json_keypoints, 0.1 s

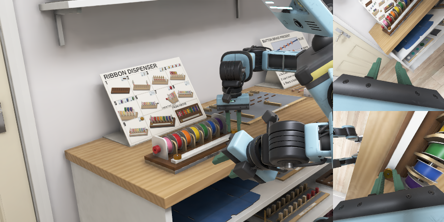R 434 -73 57, 0 0 -100, 99 16 0, 23. L 370 447 147, 66 -56 -50, -69 -18 -71, 40. Base. Camera 218 1256 523, 32 -91 -28, -95 -31 -8
{"right": {"points": [434.9, -72.4, 176.6, 413.1, -76.0, 56.6, 455.6, -69.3, 56.5]}, "left": {"points": [291.2, 514.2, 206.8, 349.9, 441.7, 125.4, 391.1, 452.4, 167.9]}, "base": [0.0, 0.0, 0.000]}

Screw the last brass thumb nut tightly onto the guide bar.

{"right": {"points": [435.5, -71.4, 176.6, 420.1, -65.4, 56.7, 450.1, -76.7, 56.6]}, "left": {"points": [291.4, 514.6, 206.4, 350.0, 442.1, 125.0, 391.2, 452.8, 167.5]}, "base": [0.1, 0.2, 0.000]}
